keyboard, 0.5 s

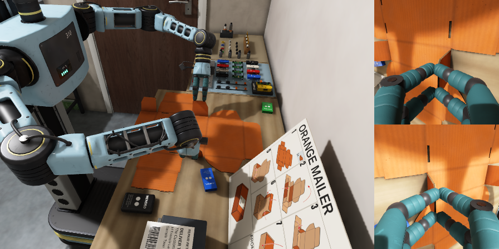R 11 557 529, 8 84 54, 12 -55 83, 0, tips 18 -2 130, 19 9 131, -19 6 130, -19 -6 130. L 49 554 794, -8 83 -55, 12 55 83, 0, tips 18 2 130, 19 -8 131, -19 -7 131, -19 4 130. Base. Camera 634, 0 66 75, 100 0 0

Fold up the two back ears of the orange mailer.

R> d10 f35 w58 k6 j1 thumb 0 5 -2 index 0 -6 -4 middle 0 -5 -2 ring 0 6 -3 L> a8 f35 s58 i7 l1 thumb 0 -3 -2 index 0 7 -4 middle 0 6 -4 ring 0 -6 -4
